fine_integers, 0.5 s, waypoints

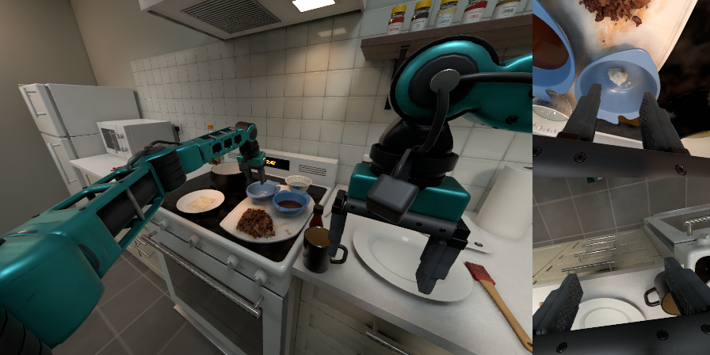R 346 13 1136, 0 0 -100, 0 100 0, 94. L 659 417 1045, 34 5 -94, -16 99 0, 45. Camera 119 48 1331, 79 47 -39, 51 -86 0
34638,1269,113583,1,31407,-4,9400,65880,41744,104545,-2237,27828,396,4515

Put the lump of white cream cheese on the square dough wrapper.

34653,1256,113568,2,31408,-4,9400,70885,42291,101204,-1985,26049,384,4515
